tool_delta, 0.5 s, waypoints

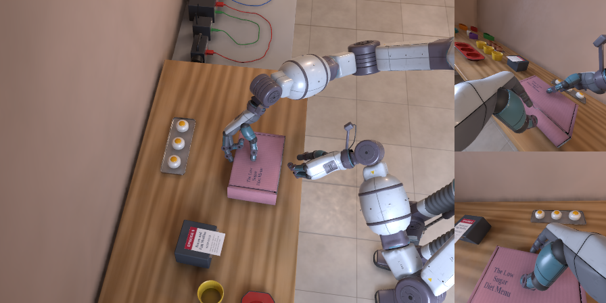R 36 1501 977, 16 78 -60, -93 32 16, 38, tips 21 18 153, 22 98 154, 8 54 92. L 222 1483 944, -54 65 54, 71 0 71, 12, tips 21 -36 153, 23 -81 155, 9 -54 93. Base. Camera 1582, -1 83 55, 100 1 0

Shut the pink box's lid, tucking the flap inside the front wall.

R501499490499500500501t497499500i500500500m500500500 L502475493502500505501t500500500i500500500m500500500 B500500500
